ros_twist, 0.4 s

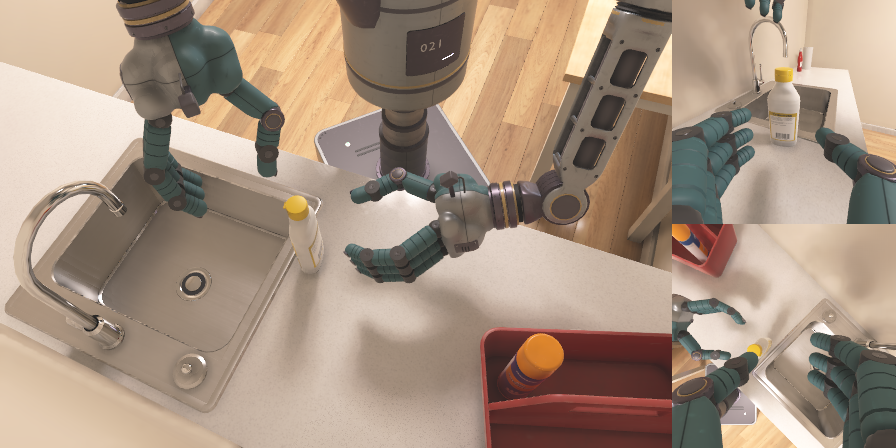R 537 -550 348, 33 0 -94, 0 -100 0, 88, tips 0 -60 232, 37 56 234, 0 56 234, -37 56 234. L 584 -355 125, -35 -91 -22, -93 36 0, 108, tips 0 70 232, 37 -67 235, 0 -67 235, -37 -67 235. Camera 1039 -497 968, -49 10 -86, 35 93 -10

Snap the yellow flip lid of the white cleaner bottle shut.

finished: true
